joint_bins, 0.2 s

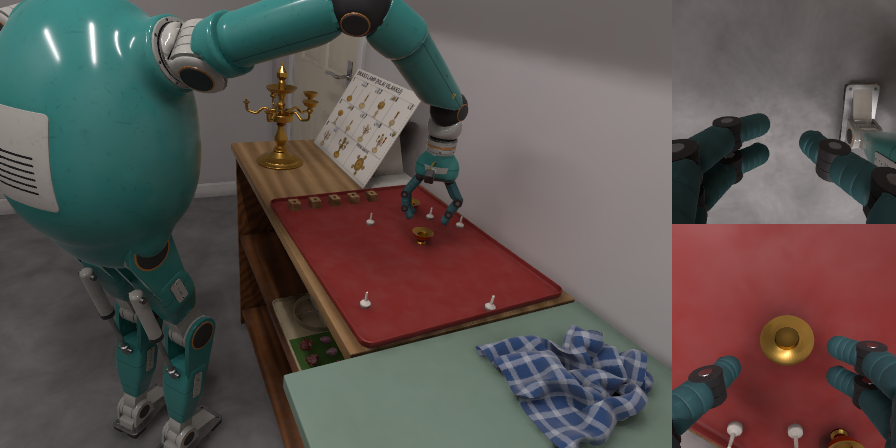R joints 50 118 -87 92 120 -51 -118, 225 -666 897, 2 -1 -100, -7 100 -1, 59, tips 0 -39 146, 12 37 147, -12 38 147. L joints 24 44 -98 70 -157 27 -8, 131 330 428, 1 0 -100, 0 -100 0, 20, tips 0 19 146, 12 -18 147, -12 -18 147. Torso joints 487. Base. Camera -640 -818 1314, 81 35 -48, 43 -90 8

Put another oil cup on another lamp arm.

128 128 128 128 129 128 127 120 128 128 128 128 128 128 128 128 128 128 128 128 128 128 128 128 41 128 128 128 128 128 128 128 128 128 128 128 128 128
